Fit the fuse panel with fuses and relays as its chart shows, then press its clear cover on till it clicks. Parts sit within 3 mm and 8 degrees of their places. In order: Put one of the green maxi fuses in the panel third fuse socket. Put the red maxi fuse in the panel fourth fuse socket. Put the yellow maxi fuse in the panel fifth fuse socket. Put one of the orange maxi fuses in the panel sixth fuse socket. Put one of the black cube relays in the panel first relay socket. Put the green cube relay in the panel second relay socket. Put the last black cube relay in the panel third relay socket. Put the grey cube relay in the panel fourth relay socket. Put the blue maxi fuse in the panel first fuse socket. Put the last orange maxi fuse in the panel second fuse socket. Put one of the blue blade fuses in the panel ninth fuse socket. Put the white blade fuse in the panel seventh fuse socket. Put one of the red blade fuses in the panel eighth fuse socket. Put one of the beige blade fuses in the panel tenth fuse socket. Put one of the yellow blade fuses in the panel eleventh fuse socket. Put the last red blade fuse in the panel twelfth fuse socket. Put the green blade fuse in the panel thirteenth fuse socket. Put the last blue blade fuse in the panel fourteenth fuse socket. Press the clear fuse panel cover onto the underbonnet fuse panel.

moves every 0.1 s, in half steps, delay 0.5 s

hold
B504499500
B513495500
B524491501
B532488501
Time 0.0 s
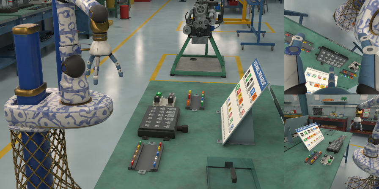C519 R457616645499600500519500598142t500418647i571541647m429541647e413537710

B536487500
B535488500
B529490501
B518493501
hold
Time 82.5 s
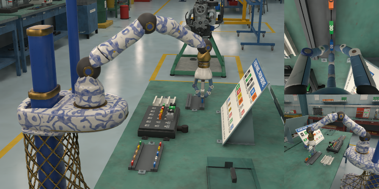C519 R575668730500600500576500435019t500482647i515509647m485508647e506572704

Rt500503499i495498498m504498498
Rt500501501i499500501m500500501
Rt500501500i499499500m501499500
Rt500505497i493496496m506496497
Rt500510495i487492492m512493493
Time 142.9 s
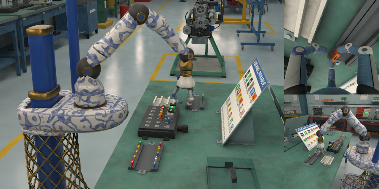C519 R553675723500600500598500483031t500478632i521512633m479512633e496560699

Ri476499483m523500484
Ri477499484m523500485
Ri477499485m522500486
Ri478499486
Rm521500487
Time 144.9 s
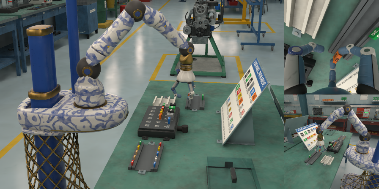C519 R553666723500600500598500483039t500471632i521516631m479516631e491556698

R500476500i488498494
R500458500i488497495m512497495
R500466500i489497495
Ri490497495m511497495
Ri491497495m510497495
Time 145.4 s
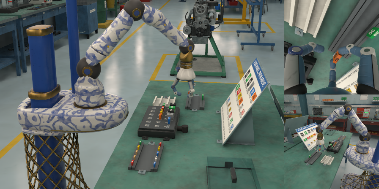C519 R553665723500600500598500483039t500471632i521516631m479517631e491556698

Ri491498496m509497496
Ri492498496m508497496
Rm507497496
Rt500499502i505501503m495500503
Rt500489509i514507510m486506510
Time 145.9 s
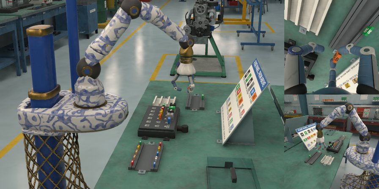C519 R553659723500600500598500482038t500471632i522515631m479516632e488554698

Rt500475514i530516517m469516517
Rt500458512i536520513m463520513
Rt500461505i531518505m468517505
Rt500474499i522512498m478512498
Ri512507498
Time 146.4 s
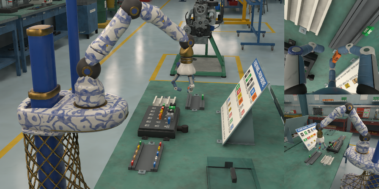C519 R553659723500600500598500483040t500470634i523514633m478515633e489554698

Rt500496499
hold
hold
Rt500503500i498499500m502499500
Rt500510500i493496500m507496500
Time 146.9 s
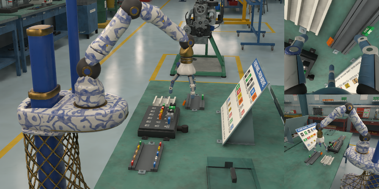C519 R553659723500600500598500483141t500420647i568539647m432539647e489554698

Rt500512500i490494500m511494500
Rt500510500i491495500m510494500
Rt500507500i492495500m504498500
Rt500505500i497498500m504498500
Rt500499500i497498500
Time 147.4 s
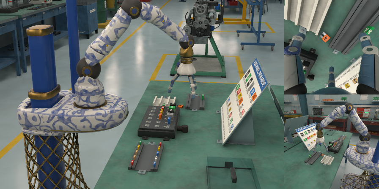C519 R553659723500600500598500483140t500422647i568539647m432539647e489554698

Rt500499500
Rt500498500i499500500m501499500
Rt500507501i491495501m510494501
Rt500503500i498499500m502499500
Rt500507499i495497499m504497499
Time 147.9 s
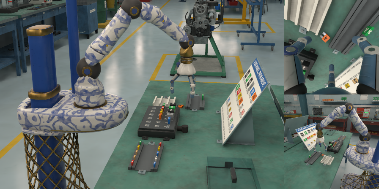C519 R553659723500600500598500483116t500433647i557533647m443533647e489554698

Rt500509499i493496499m506496499
Rt500509500i491495500m510494500
Rt500508500i496498500m505497500
Rt500507500i496498500m505498500
Rt500496500i497498500m503498500
Rt500502500i487493499m513493499
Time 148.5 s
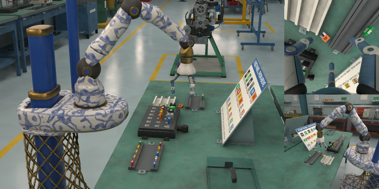C519 R553659723500600500598500483100t500442647i550529647m450528646e489554698

Rt500503500i498499500m501499500
Rt500511499i491495499m509495499
Rt500501500i499499500m501499501
Rt500504500i494496500m506496500
Rt500507500i491495500
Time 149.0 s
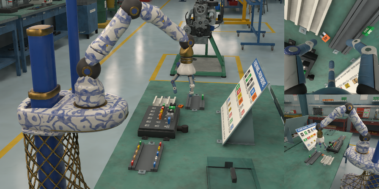C519 R553659723500600500598500483081t500447647i541524647m460523646e489554698

Rt500512500i495497500m504498500
Rt500512500i496498500m504498500
Rt500505500i497498500m504498500
Ri499499500m501500500
Rt500507498i491494497m509495497
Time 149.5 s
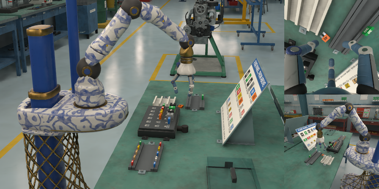C519 R553659723500600500598500483062t500457647i532519646m467518646e489554698

Rt500501500i499500500m501500500
Rt500507498i492496498m508495498
Rt500499501i503502502m498501502
hold
hold
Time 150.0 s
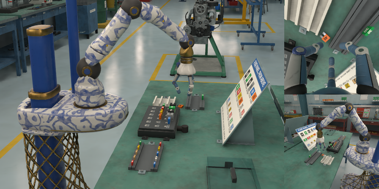C519 R553659723500600500598500483046t500468646i526515646m473516646e489554698

R500500498500502500500t500501500i499500500m501500500
R502500498500504500500t500503499i495497498m505497498
R502502498500510500500t500510497i487492495m513492495
R505504497500518500500t500504500i497498500m503498500
R505508495500524500500t500502501i499499502m501500502
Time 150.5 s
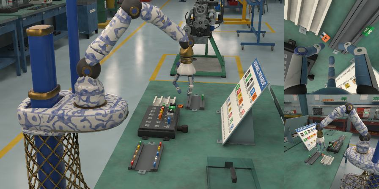C519 R553659723500600500598500483044t500470647i526515647m474515647e489554698

R507508495500528500500t500501502i500500503m500500503
R507508495502530500500t500503501i498499501m502499501
R507510495500530500500t500505500i496498500m504497500
R507510495500530500500i498499499m502499499
R505508497500530500500t500507497i491495496m509495496
